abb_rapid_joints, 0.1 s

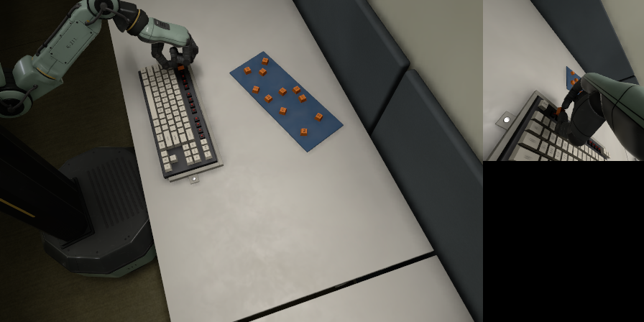R joints -1 -8 127 -21 -85 5, 492 -62 849, -5 -25 -97, 97 -23 2, 1, tips 23 41 128, 25 69 131, 8 53 78, -13 50 69. Torso joints 632. Camera 370 -762 1620, 16 41 -90, 89 -46 -5
MoveAbsJ [-1.3,-7.7,127.4,-20.9,-84.7,5.2], vmax, fine, tool0;
g_MoveTo 1.3;
Set_thumb [22.7,40.7,128.4];
Set_index [24.8,69.1,131.0];
Set_middle [8.1,53.0,78.2];
Set_ring [-13.4,50.4,69.2];
Set_torso [632.2];

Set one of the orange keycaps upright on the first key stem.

MoveAbsJ [-1.4,-8.1,126.2,-21.0,-83.3,5.8], vmax, fine, tool0;
g_MoveTo 0.1;
Set_thumb [23.3,44.8,126.5];
Set_index [25.0,65.7,128.8];
Set_middle [8.1,52.3,78.7];
Set_ring [-13.4,50.0,69.7];
